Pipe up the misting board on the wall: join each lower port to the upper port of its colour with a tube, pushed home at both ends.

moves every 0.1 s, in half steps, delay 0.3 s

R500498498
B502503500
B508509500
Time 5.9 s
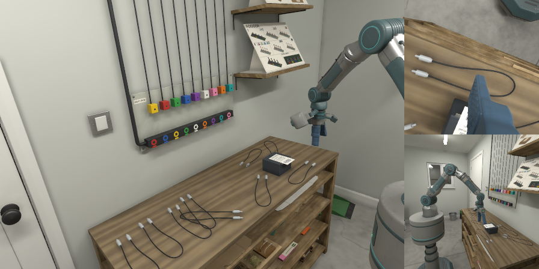C521 R631635538500600499432500426090e649509467

B517519500
R496496496 B526529500
B533537500
B539543500
B543548500
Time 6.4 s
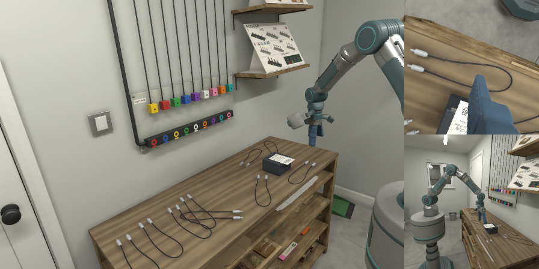C521 R622636537500600499432499426090e639509467

B545551500
B545551500
B544549501
B540545501
B535539500
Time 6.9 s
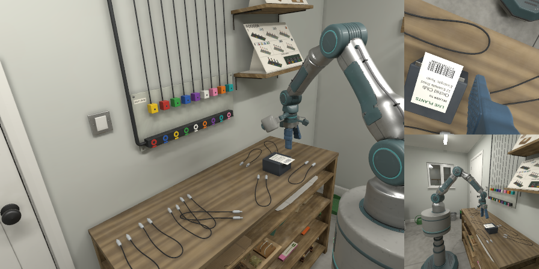C521 R590635534500600499432500426090e607509464

B529532500
B521523500
B512513500
hold
hold
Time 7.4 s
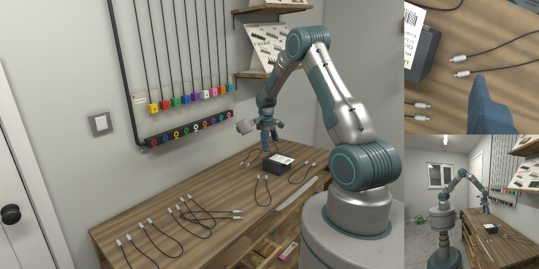C521 R565635532500600499432500426090e583509461

hold
hold
hold
hold
hold
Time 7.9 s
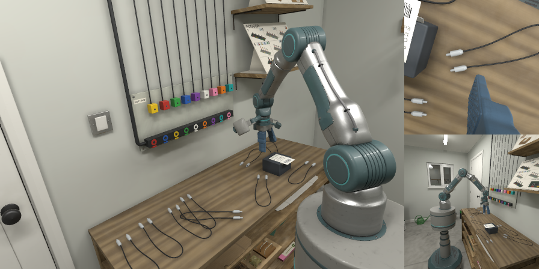C521 R564635532500600499432500426090e581509461

R484502479
R464508461
R442514439500502498500
R429518427
R422522421
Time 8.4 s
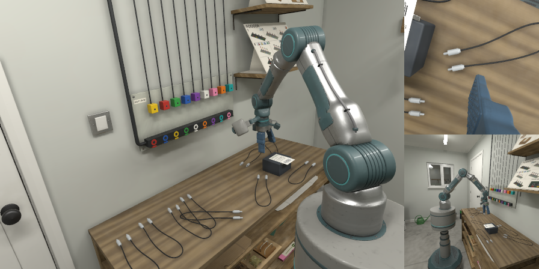C521 R560636529500600499432500426090e579508460

R422522421498500500500
R424522421
R424520421498502500500
R422520419498502500500
R422520419498502500500
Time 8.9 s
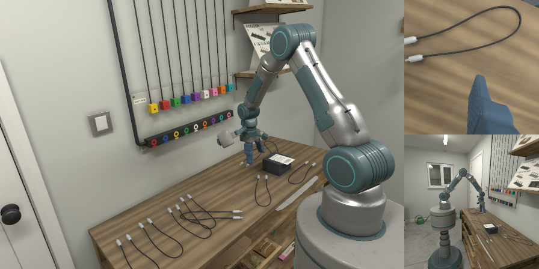C521 R541642510502600499432500427090e569507454

R422522419
R424522421498500500500
R424522421498500500500
R422520421498502500500
R422520421498502500500
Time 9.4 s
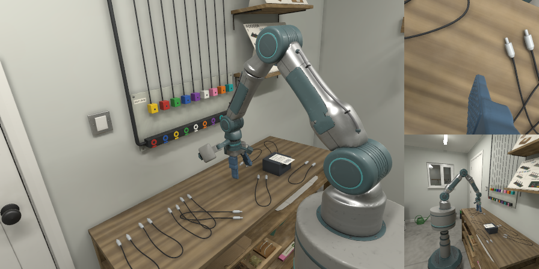C521 R522648490503600498431501428090e556507447

R422522421498502500500
R424522421
R424522421496502500500
R424520421
R426520425
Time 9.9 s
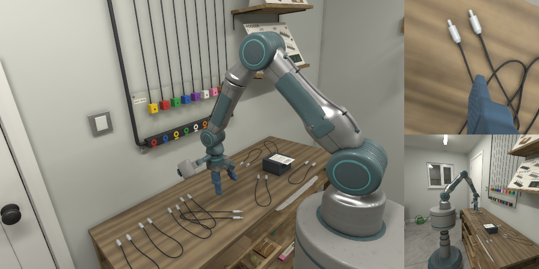C521 R502654470504600497429501429090e542511439

R440516439
R460510458498500500500
R480504480
hold
hold
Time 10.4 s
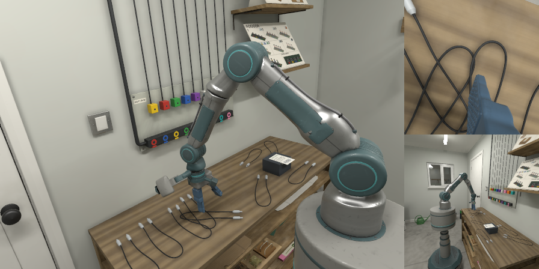C521 R485660453505600496429501430090e530517431

hold
hold
hold
R504496500
R504494500
hold
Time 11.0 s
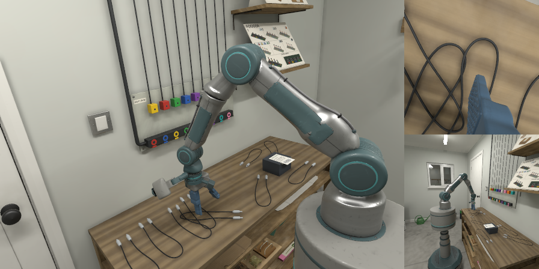C521 R484660453505600495429500430090e530517431

hold
hold
R491500509503504508460
R478500518506508516460
R462502528508514523460
R451502533511516529460
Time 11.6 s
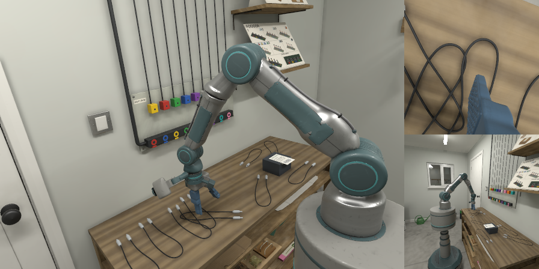C521 R484660453503600495428499430090e530517431

R445504537513518533460
R444504540515518533471
R444504542517518531500
R442504544519516530500
R442502544519516530500
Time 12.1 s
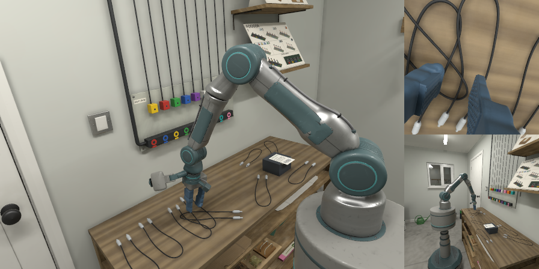C521 R471661462479598506421487440017e530518433

R442502544521516530500
R444502544523516528500
R446502543523516526500
R457500536520514522500
R470500525516510517500
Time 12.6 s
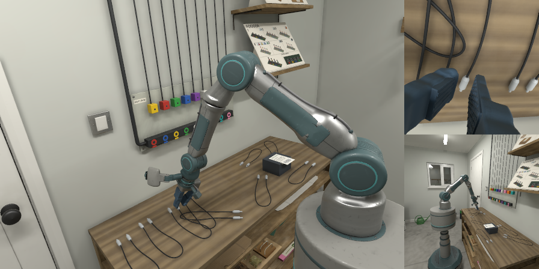C521 R456663473458587526418476449017e525524434

R487498511
hold
hold
R502496500
R502498502502500502504
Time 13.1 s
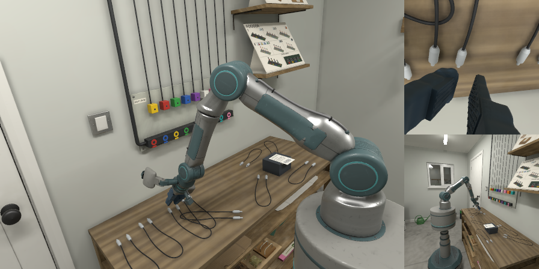C521 R449663479451579538417472452017e521528434

R507506509506504503500
R514516517511508505500
R521528526519514506500
R525536534523516508500
R525538532523516508500
R521534528519514508500
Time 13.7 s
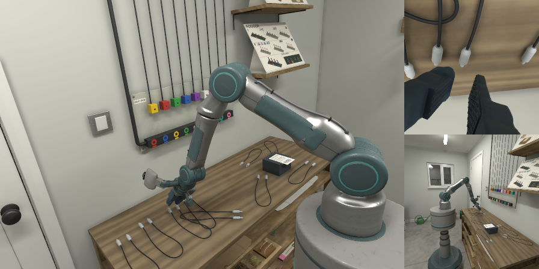C521 R450665481451575544416472454021e519532434

R512528517513508505500
R505522508
R502514502
R502508502
hold
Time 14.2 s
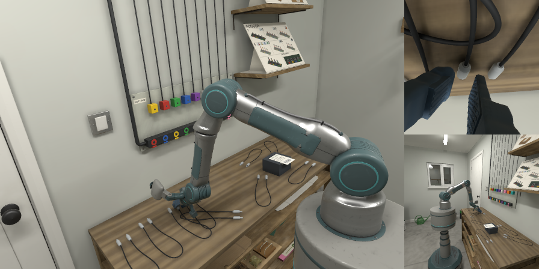C521 R454675488452564560413474458021e513543436

hold
hold
hold
hold
R502502500498500500480
hold
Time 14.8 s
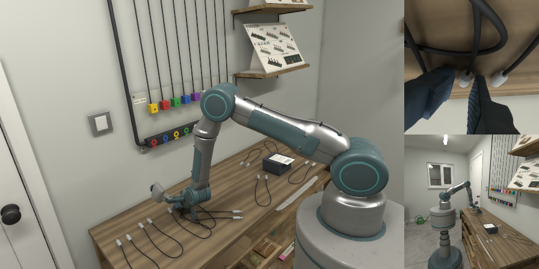C521 R454676488453564560413475459020e513544436

hold
R502498500500500502500
hold
hold
R500498504
R502486502
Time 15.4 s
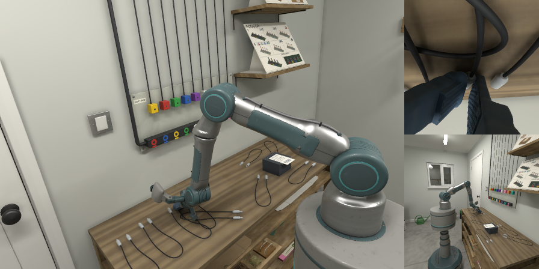C521 R455676487453565560413474459000e513544436

R502482500
hold
hold
hold
R497484490494496499521
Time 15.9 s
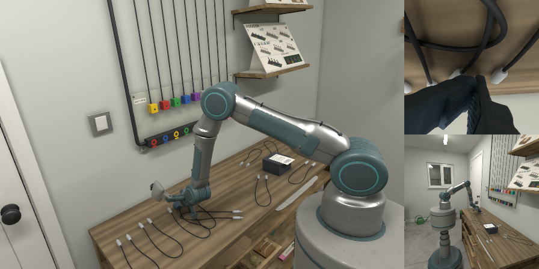C521 R454675488453565560413474459000e513543436

R490470479487490495500
R483452467479484492500
R480446460475482490500
R483450466477484492500
R488464475483488494500
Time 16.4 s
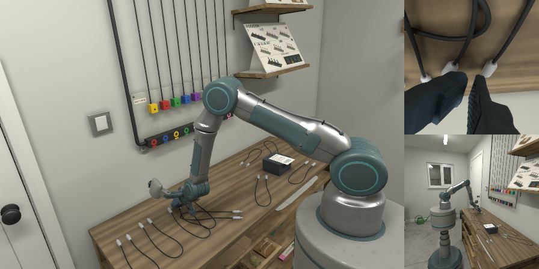C521 R452670484451570552414474456021e516536435

R495482488490494497500
hold
hold
R502496500
R506496501500502500500
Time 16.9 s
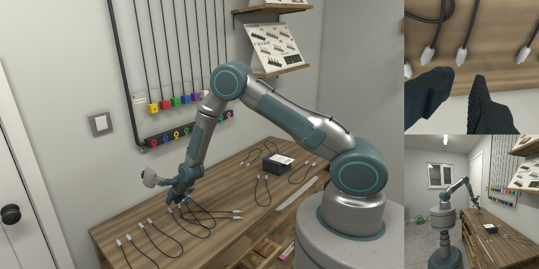C521 R449663479451578538417472452021e521528434

R532500517502508498500
R553502533502516496500
R547502530502514496500
hold
hold
hold
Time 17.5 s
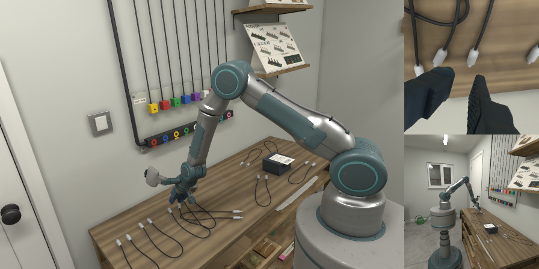C521 R455663483455579542413473458021e523527436

R492506499506500503500
R482516500511500507500
R468530499517498508500
R462534498521498510500
R464538497523500512500
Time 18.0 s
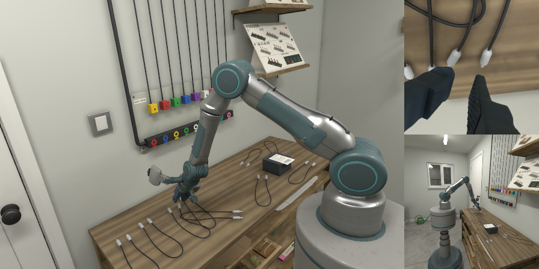C521 R455665483455578545413474458021e521530435

R470534499519500510500
R482528500513500507500
R492520501
R500514500
R500508502
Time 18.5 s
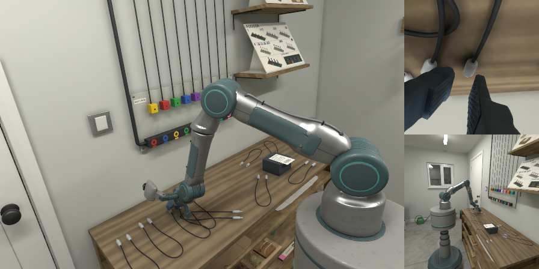C521 R446674483449566556415475453021e511544433

hold
R500508502498500500479
hold
R500506500
hold
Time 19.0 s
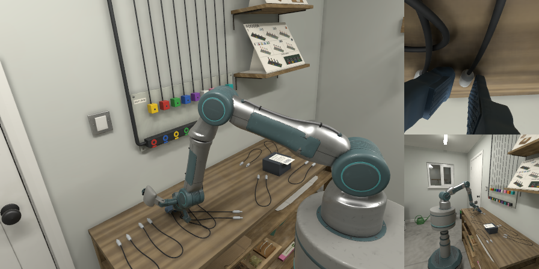C521 R446676483449564558415475453020e510546433

hold
hold
hold
R502494500
R502486500
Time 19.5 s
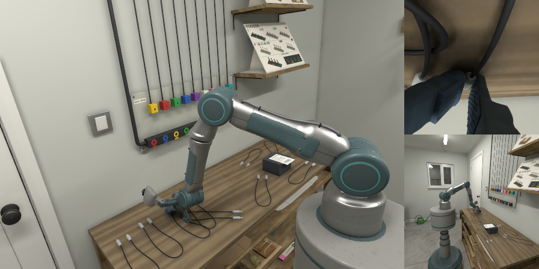C521 R445677484449564557415475453009e510547433

R504474498
R506462495
R505450493
R507444491
R507448491
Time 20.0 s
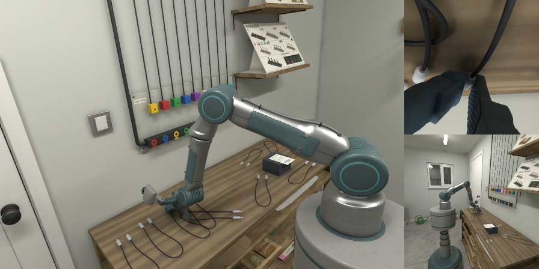C521 R445673483449564557415474453009e512543432

R507458493
R504474498
hold
R504498500
hold
